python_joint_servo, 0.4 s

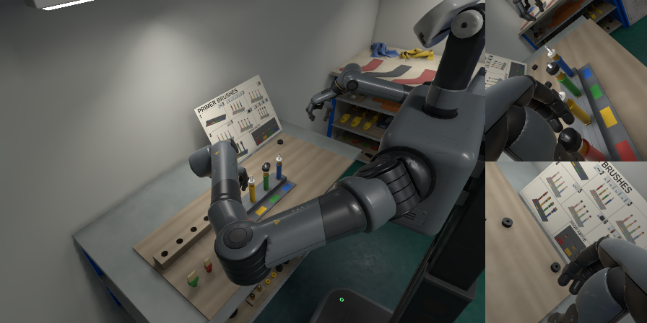R joints -17 61 13 126 65 -65 1, 470 -390 176, 0 0 -100, 94 35 0, 34, tips 17 21 124, 26 72 125, 6 72 124, -13 40 66. L joints 50 68 -54 110 106 -59 -47, 515 145 156, -1 -1 -100, -2 100 -1, 36, tips 17 -21 123, 26 -73 125, 6 -73 124, -13 -40 66. Torso joints 749. Camera 38 711 875, 48 -61 -63, -81 -58 -6
right.servo_j([-0.293, 1.062, 0.235, 2.199, 1.126, -1.136, 0.010])
right.gripper.move(0.034)
right.move_thumb(0.017, 0.021, 0.124)
right.move_index(0.026, 0.072, 0.125)
right.move_middle(0.006, 0.072, 0.124)
right.move_ring(-0.013, 0.040, 0.066)
left.servo_j([0.870, 1.195, -0.950, 1.923, 1.850, -1.031, -0.816])
left.gripper.move(0.036)
left.move_thumb(0.017, -0.021, 0.123)
left.move_index(0.026, -0.073, 0.125)
left.move_middle(0.006, -0.073, 0.124)
left.move_ring(-0.013, -0.040, 0.066)
torso.move(0.749)

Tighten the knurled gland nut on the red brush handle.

right.servo_j([-0.293, 1.063, 0.234, 2.198, 1.126, -1.136, 0.011])
right.move_thumb(0.017, 0.022, 0.123)
right.move_index(0.026, 0.073, 0.125)
left.servo_j([0.871, 1.188, -0.948, 1.912, 1.852, -1.034, -0.825])
left.gripper.move(0.027)
left.move_thumb(0.017, -0.026, 0.123)
left.move_index(0.026, -0.068, 0.125)
left.move_middle(0.006, -0.069, 0.124)
